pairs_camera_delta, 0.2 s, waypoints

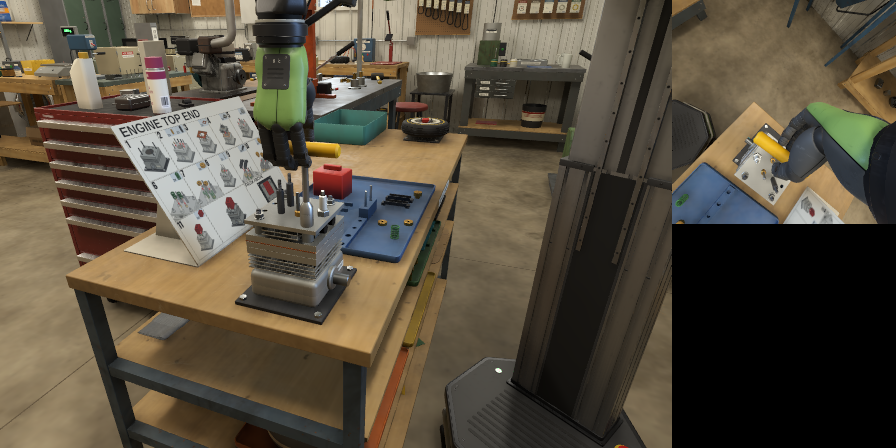R -43 -108 590, 14 49 86, -18 87 -46, 27, tips 15 25 124, 21 68 125, 4 67 125, -12 68 121. Base. Camera 1240, -1 -91 -42

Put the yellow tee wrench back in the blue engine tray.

position x=+0 y=+0 z=+0 rotation rx=+0.0 ry=-0.1 rz=+0.1 grip=-1 thumb thumb_x=+0 thumb_y=+1 thumb_z=+0 index index_x=+0 index_y=-1 index_z=+0 middle middle_x=+0 middle_y=-1 middle_z=+0 ring ring_x=-1 ring_y=-1 ring_z=+0
